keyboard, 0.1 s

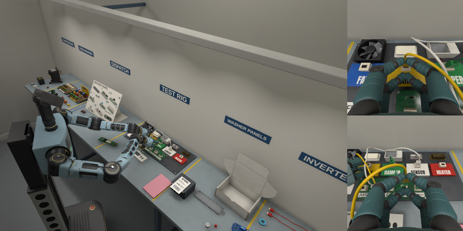R -84 1091 1211, 50 67 55, 74 0 -67, 0, tips 19 -6 131, 19 10 132, -19 4 131, -19 -5 131. L -143 1157 1399, 50 65 57, 73 2 -68, 1, tips 19 9 130, 19 -8 131, -19 -4 131, -19 5 131. Base. Camera 1219, 3 57 82, 100 -5 0

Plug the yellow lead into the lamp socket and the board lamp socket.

R> x1 L> f2 x1
